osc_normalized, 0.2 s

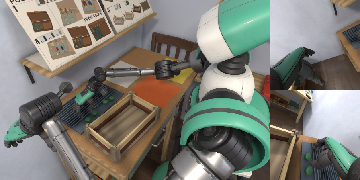R 598 -6 880, 0 0 -100, 68 73 0, 38, tips 15 20 124, 24 73 125, 6 74 125, -10 40 66, -21 39 60. L 522 322 1111, 0 0 -100, -100 0 0, 96, tips 15 12 123, 21 -106 124, 4 -106 125, -13 -107 122, -28 -104 102. Base. Camera 146 525 1585, 25 -72 -65, -94 -33 0

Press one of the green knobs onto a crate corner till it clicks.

[0.004, -0.009, -0.055, -0.003, 0.006, 0.016, 0.20, 0.000, 0.000, 0.000, 0.000, 0.000, 0.000, 0.000, 0.000, 0.000, 0.000, 0.000, 0.000, 0.000, 0.000, 0.000, 0.000, 0.000, 0.000, 0.000, 0.000, 0.000, -1.00, 0.000, 0.000, 0.000, 0.000, 0.000, 0.000, 0.000, 0.000, 0.000, 0.000, 0.000, 0.000, 0.000, 0.000, 0.000, 0.000, 0.000, 0.000]
